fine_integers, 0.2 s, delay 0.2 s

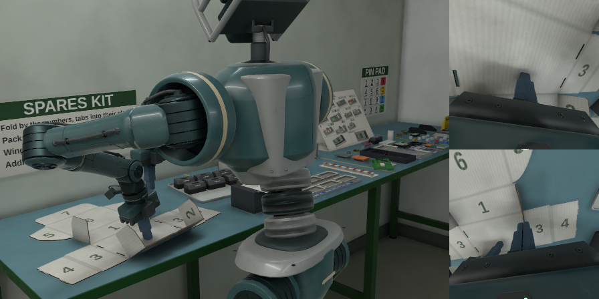R 495 -96 912, 1 0 -100, 1 -100 0, 0. L 390 23 815, 1 -26 -96, 1 -96 26, 0. Base. Camera -562 891 1346, 60 -77 -22, -79 -61 -2
49518,-9599,91223,31388,152,89,0,39012,2347,81518,28735,133,147,0,0,0,0

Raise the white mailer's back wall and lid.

58409,-9485,89896,31448,156,-5,500,38947,2413,80587,28766,150,86,0,3,5,1
